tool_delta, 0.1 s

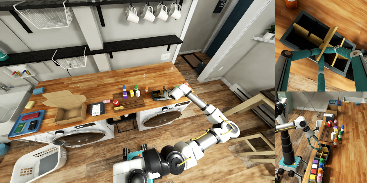R 270 824 560, -7 84 54, 99 -1 14, 7, tips 0 -6 199, 10 6 200, -10 6 200. Camera 1935, 0 80 60, 100 1 0

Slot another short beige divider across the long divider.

R500500500500500500497t500515494i497487497m503490497
